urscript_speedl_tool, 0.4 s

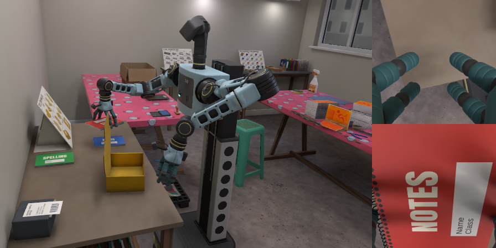R -426 600 1610, -3 100 1, -82 -3 57, 112, tips 19 -71 128, 19 73 127, -19 73 127, -19 -71 128. L -48 578 995, -32 95 -4, -13 0 99, 30, tips 19 23 131, 19 -23 131, -19 -23 131, -19 23 131. Base. Camera 729, 2 34 94, 100 -6 0

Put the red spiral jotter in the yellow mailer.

speedl(in_tool([0.074, -0.224, -0.009, -0.02, 0.03, -0.65]), a=5) # right
rq_move(0) # right
set_thumb([0.000, 0.000, 0.000]) # right
set_index([0.000, 0.000, 0.000]) # right
set_middle([0.000, 0.000, 0.000]) # right
set_ring([0.000, 0.000, 0.000]) # right
speedl(in_tool([0.000, -0.001, 0.000, 0.00, 0.00, 0.00]), a=5) # left
rq_move(186) # left
set_thumb([0.000, 0.000, 0.000]) # left
set_index([0.000, 0.000, 0.000]) # left
set_middle([0.000, 0.000, 0.000]) # left
set_ring([0.000, 0.000, 0.000]) # left
set_base([0.000, 0.000, 0.000])
